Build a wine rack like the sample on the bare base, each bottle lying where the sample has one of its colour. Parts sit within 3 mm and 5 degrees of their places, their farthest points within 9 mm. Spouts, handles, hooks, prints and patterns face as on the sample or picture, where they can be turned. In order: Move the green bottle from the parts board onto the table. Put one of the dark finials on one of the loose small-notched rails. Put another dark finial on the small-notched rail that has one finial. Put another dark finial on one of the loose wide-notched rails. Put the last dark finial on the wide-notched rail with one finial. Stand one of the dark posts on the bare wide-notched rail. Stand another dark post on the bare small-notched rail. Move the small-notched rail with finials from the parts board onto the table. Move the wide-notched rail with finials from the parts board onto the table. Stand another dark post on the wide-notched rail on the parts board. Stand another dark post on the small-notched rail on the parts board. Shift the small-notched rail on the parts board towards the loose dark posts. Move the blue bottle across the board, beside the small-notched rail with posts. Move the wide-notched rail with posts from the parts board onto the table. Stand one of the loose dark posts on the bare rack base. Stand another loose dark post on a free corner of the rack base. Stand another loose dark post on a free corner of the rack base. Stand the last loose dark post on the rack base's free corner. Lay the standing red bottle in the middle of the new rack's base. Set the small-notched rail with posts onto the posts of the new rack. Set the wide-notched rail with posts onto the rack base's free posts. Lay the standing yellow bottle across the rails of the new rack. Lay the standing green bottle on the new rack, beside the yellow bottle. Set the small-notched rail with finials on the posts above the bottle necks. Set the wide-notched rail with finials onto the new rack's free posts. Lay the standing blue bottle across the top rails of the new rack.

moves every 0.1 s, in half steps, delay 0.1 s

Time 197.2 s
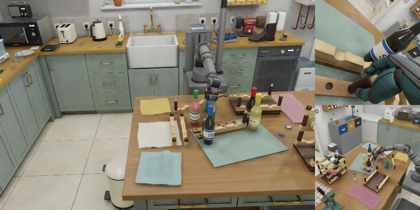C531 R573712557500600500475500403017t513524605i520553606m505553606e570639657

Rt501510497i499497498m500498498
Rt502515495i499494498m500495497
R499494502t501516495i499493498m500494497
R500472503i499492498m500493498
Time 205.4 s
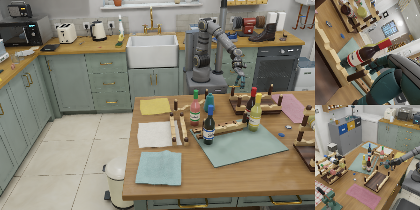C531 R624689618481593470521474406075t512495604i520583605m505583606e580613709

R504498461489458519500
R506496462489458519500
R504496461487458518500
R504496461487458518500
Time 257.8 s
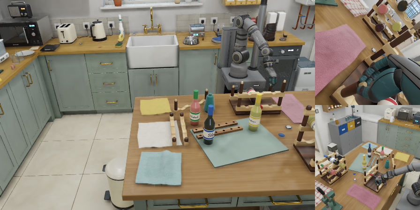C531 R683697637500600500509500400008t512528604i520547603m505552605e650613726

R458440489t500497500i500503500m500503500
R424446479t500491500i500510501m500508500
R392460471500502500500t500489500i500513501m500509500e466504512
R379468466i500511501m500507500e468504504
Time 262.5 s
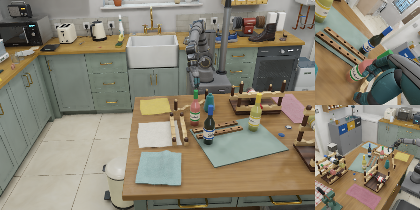C531 R554680605500600500509500400033t512517604i520562605m505562605e568615704

R489586542500464500500
R488596546500460500500
R489600549500458500500
R487604548500456500500
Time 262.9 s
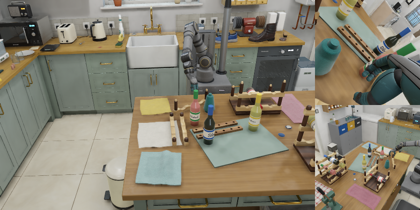C531 R551695612500600500530500405033t512517604i520562605m505562605e556619708

R490602545501458498500
R494592532501470498500
R497576518500484500500
R500548507
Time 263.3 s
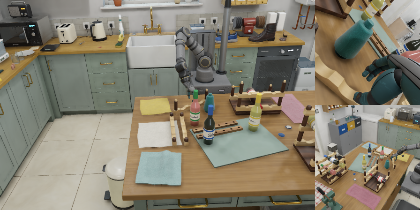C531 R550713620500600500551500414033t512517604i520562605m505562605e539631710

hold
hold
hold
hold
R500518497
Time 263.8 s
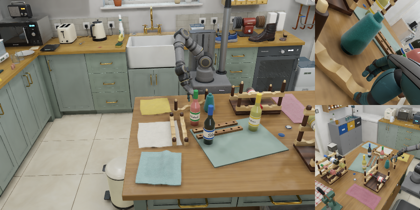C531 R550716620500600500551500414033t512517604i520562605m505562605e538632709

R501536498503500500500
R501550498
R501548498
R501534498
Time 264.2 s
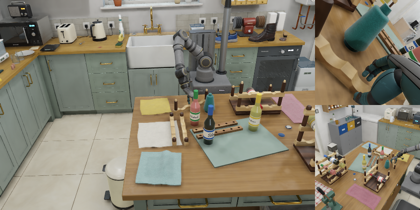C531 R550723620500600501551500414033t512517604i520562605m505562605e537633707

hold
hold
Rt500502501i500499501m500497500
Rt500504501i500497501m500495500
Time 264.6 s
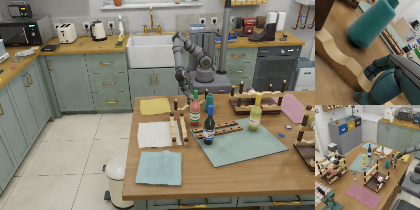C531 R550726620500600501551501414033t512517604i520562605m505562605e535635705

Rt500505500i500496500m500495500
Rt500506500i500494500m500495500
Rt500505500i500494500m500495500
Rt500504500i500495500m500495500
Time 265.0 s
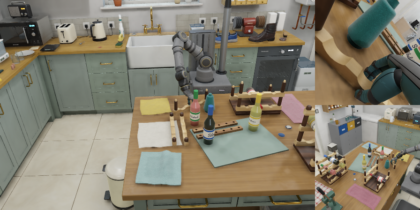C531 R550726620500600501551501414022t512522605i520557606m505556605e535635705

Rt500501500i500498500m500499500
Rt501506498i500497499m500498499
Rt501512496i499495498m500496497
Rt502516495i499493498m499493497
R500496500i499493498
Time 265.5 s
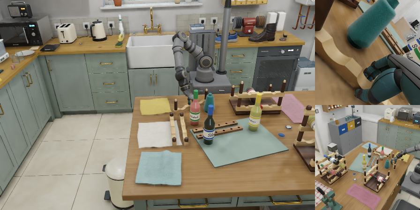C531 R550726620500600501551501414019t513524604i520555605m506555605e535635705

R500474500t501514496
R500448500500502500500i499492498
R501426498
R498414499500504500500
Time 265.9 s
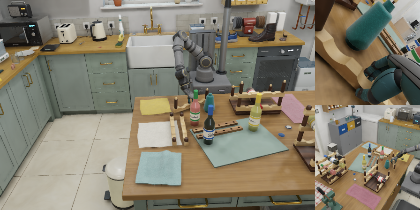C531 R550720620500600501551501414018t513524604i520555605m505555605e538632708

R500410497500504500500e542462524
R500410500500504500500
R503410500500504500500
R503408500500504500500
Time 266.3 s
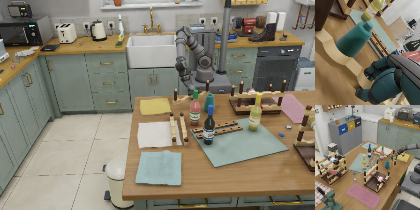C531 R550705620500600501549501413018t512524604i520555606m505555605e545626713

R510408500500506500500
R520406503500508500500
R541410505500510500500
R561418508500512500500
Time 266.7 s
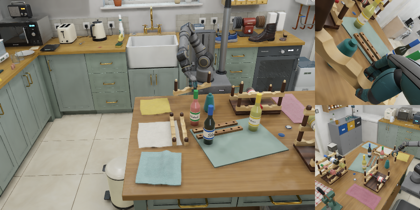C531 R552688620500600500545500411018t512524604i520555606m505555605e554621717

R586438511501516498500
R604458514501518498500
R619480518501518498500
R629496518500518500500
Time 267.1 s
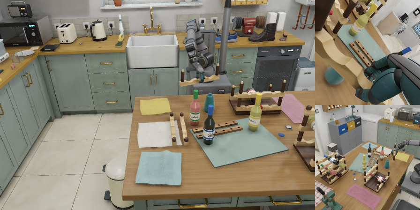C531 R565678622500600500537501407018t512524604i520555606m505555605e561618722

R633508518500518500500
R635514519500518500500
R635516519500518497500
R636516521500518497500
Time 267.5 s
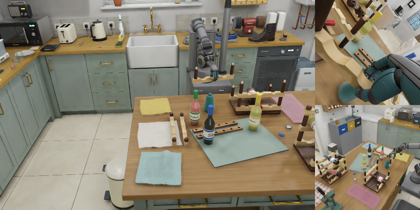C531 R587679626499600501527501404018t512524604i520555606m505555605e569617727

R636516521501516498500
R636516521500516500500
R635514519501516498500
R635514519500514497500
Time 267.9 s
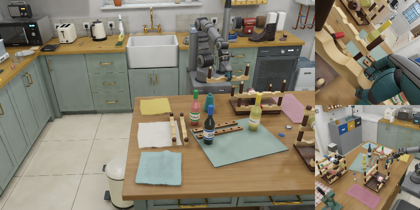C531 R611682630499600501516501401018t512524604i520555606m505555605e577615726

R635514519500514497500
R635516519500514497500
R632516520500514497500
R621520517500512497500
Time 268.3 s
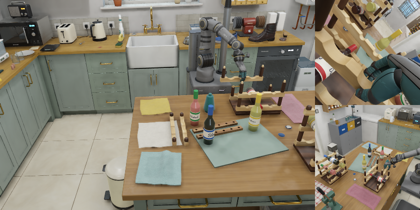C531 R637685634499600501506501400018t512524604i520555606m505555605e586613716

R588530512500508497500
R548540506
R518532503501502498500
hold
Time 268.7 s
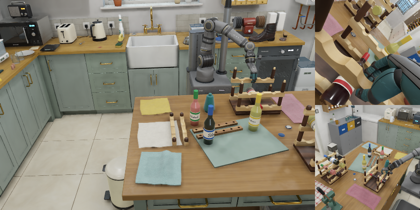C531 R651689637500600500502500400018t512524604i520555606m505555605e590613707

hold
hold
hold
hold
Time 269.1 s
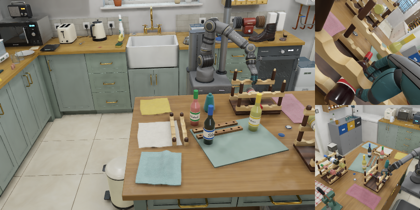C531 R652692637500600501501501400018t512524604i520555606m505555605e591613706

hold
R495498496
hold
hold
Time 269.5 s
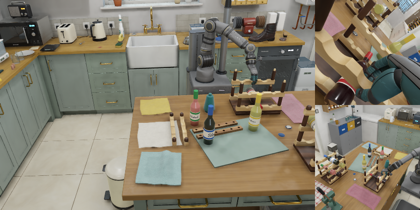C531 R652692637500600501501501400018t512524604i520555606m505555605e591613706

Rt500514496m500494498
hold
hold
R497504500497500498500
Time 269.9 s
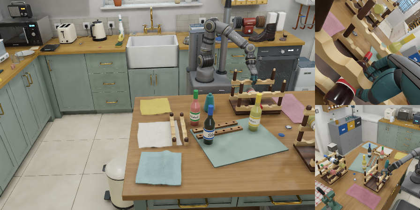C531 R652691637500600501501501400018t511524604i520554606m505555605e591613706

R497510500496502495500
hold
R497506500
R498506499
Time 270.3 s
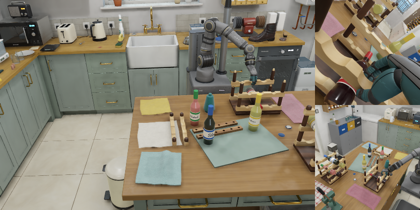C531 R652693637502600499501499400018t511524604i520554606m505555605e591613706

R498510499
R498508499
hold
hold
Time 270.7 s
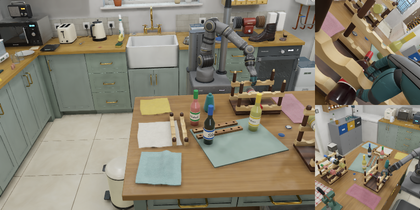C531 R652694637503600499501499400018t511524604i520554606m505555605e591613706

R498498499t502513496i499492497
R498492499
R498492499
hold
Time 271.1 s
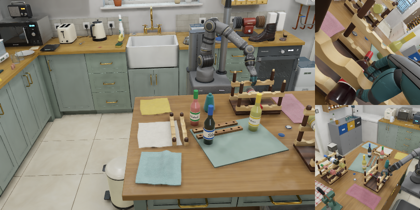C531 R652693637502600499500499400018t511524604i520554605m505555605e591613706

R498496499498504499500
R498498499498506499500
R498500499498506499500
hold
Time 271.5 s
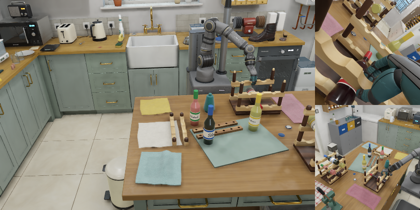C531 R652693637503600498498498400018t511524604i520554605m505555605e591613706

R498506499
R498510499t503514496
R498510499
hold
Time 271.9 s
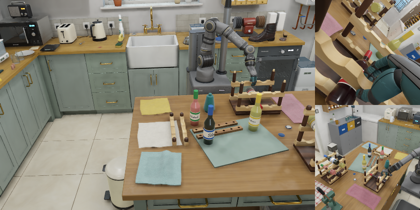C531 R652694637503600498497498400018t512524604i520554605m505555605e591613705

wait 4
R500500500
hold
hold
R500508500t503517495i499491498m500492497
R501514498502500501500t505528489i498486495m500487494
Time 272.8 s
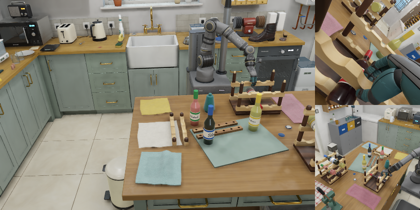C531 R652695637503600498497498400018t512524604i520554605m505555605e591613705

R500520497t505532485i498483493m499484492
R500520497503500500500t505533485i497482493
Rm499484493
hold
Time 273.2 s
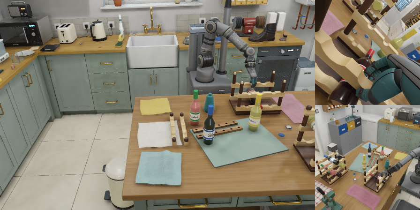C531 R652697637503600499497499400017t512525604i520554605m505554604e592614703

hold
R498506499t503517494i500491497m500492497
R498502499t500501500i501500500m499500500
Rt500499500i500501500m499501500
R498498499t500499500i500502500m499501500
R498472499t500499500i499502500m500502500
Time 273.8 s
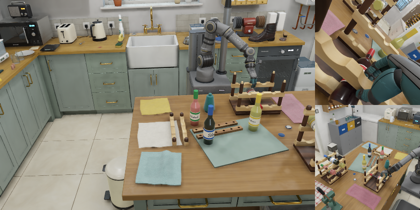C531 R652697637503600499497499400020t511522604i519555605m505556605e592614703

R497442498500500497500t500501500i499500500m500500499
R491414488499502494500t501494500i500505500m500505500
R485400477498502489500t501488499i501511500m500511500
R474402454499502482500t501484500i502517500m500517501
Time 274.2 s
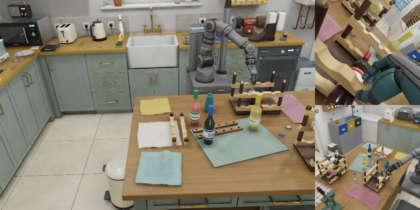C531 R652690636504600499497499400024t511521604i518557605m505557604e590613707

R463410433498502476500t501483500i502518500m501518501
R452422410497504470500t501483500i501517500m501517500
R444432397495506466500
R440442389494506464500m500505500
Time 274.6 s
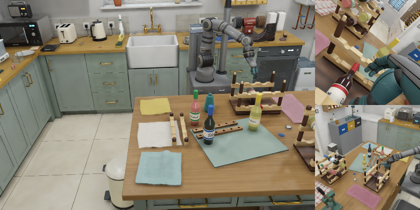C531 R646672624520598498495499400070t513499605i520581606m505581605e587613711

R438452388494506464500t500498500i500501500
R438464385494506464500
R436478381494506464500
R436498381496506462500
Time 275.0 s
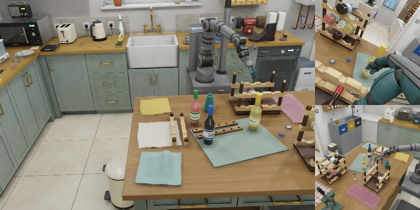C531 R637664604541591495491499400076t513495604i520584605m505584606e587613703

R434514380496506462500
R438532382494506464500
R438544385493506465500
R442556390493506465500
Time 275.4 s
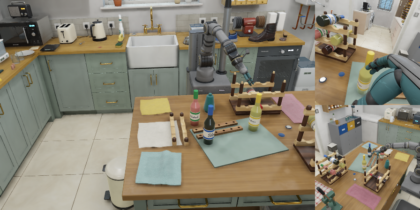C531 R627666583559580492487499401076t513495604i520584605m505584606e586617687

R442562393493506465500e463552398
R446570398494506464500
R453580406494504464500
R465598432494504464500
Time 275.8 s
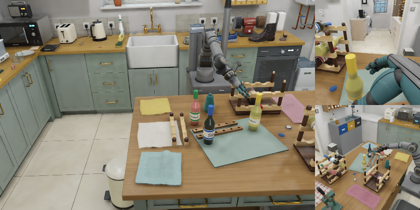C531 R618677564574566488484499401076t513495604i520584605m505584606e579627669

R482610460495504466500
R510596480496504475500
R528570489498504486500
R529538494
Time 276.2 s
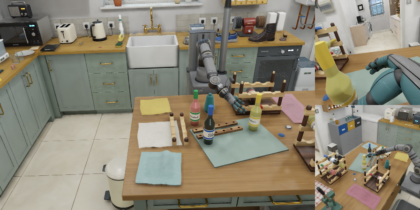C531 R616694557584551485482500402076t513495604i520584605m505584606e570639659

hold
hold
hold
hold
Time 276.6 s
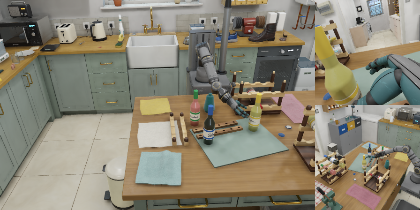C531 R619698556585550484481500402076t513495604i520584605m505584606e570640658

hold
R502498501
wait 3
R500498500
hold
hold
R517508497498500499500
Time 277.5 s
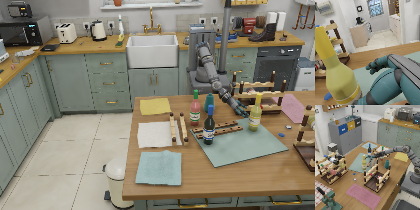C531 R620697556585550484481500402076t513495604i520584605m505584606e570640658

R533518492
R547528490
R551530488
R550528489
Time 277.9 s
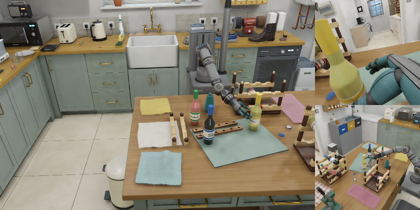C531 R624700555585550484481500402076t513495604i520584605m505584606e571643656

R546526492
R529516494
hold
R503502500
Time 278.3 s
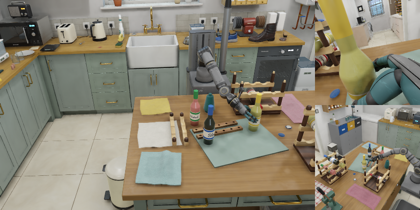C531 R632705554585550484481500402076t513495604i520584605m505584606e573647653

Rt500503500i500498500m500498500
Rt500509500i500492500m500492500
Rt500512500i500489500m500489500
Rt500512500i500489500m500489500
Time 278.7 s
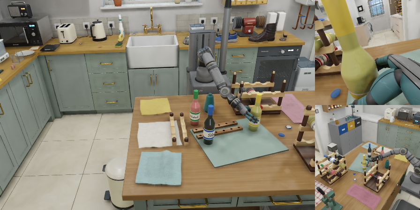C531 R633705554585550483481500402069t513499605i520580606m505581606e573648653

Rt500512500i500489500m500488500
Rt500501500i500493500m500495500
Rt501513499i500497500m500495499
Rt502528495i499491499m500489497
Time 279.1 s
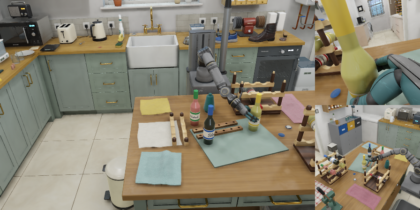C531 R633705554585550483481500402052t513505605i520570606m505571606e573648653

R499494502t503538490i499486498m499484495
R498472499504500501500t502536491i499485498
R498446499507500500500t503537490i499482497m500480495
R500420500510502503500
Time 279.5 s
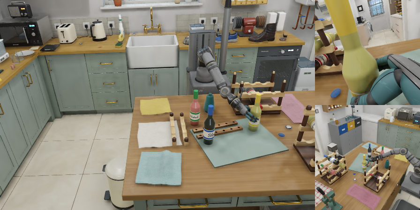C531 R633704554585550484481500402049t512509604i520570606m505572605e574647653

R502410504513504502500
R506402512519504504500
R510400520524506505500
R517400535531508508500
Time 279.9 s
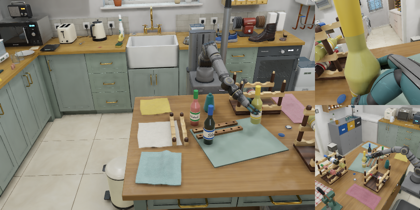C531 R633690554584553487480508402049t512509605i520569605m506572605e582638658

R524404545536510509500
R530416557540512510500
R533430564545514510500
R536444569546514512500
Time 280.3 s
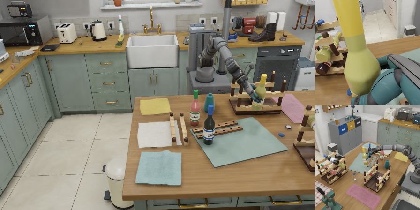C531 R637674561580559494474525407049t512509605i521569605m506572605e593630666

R537454572546512512500
R536464573545512510500
R530470574545512510500
R523476577545512510500t505537489m499480495
